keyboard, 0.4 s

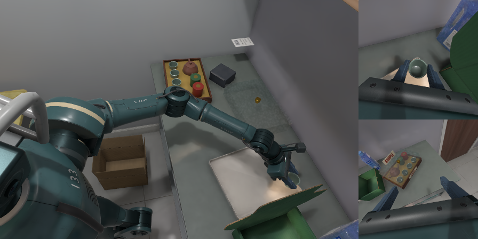R 106 546 -247, 77 63 -3, -4 -1 -100, 110. L 410 745 326, 67 68 -29, -40 0 -92, 45. Base. Camera 1479, 2 79 61, 100 -2 0

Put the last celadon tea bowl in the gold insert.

L> a54 r37 w61 q11 x5
